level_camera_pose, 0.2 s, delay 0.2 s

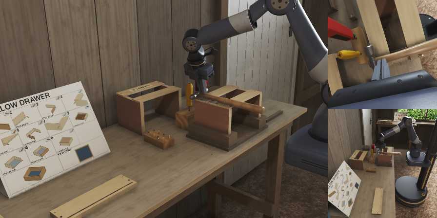R 139 509 1512, 19 95 24, 72 3 -69, 2. Base. Camera 714, -1 36 93, 100 3 0
R535627628519595524572503431002 B500500500

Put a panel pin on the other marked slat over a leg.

R535628628519595524572503431000
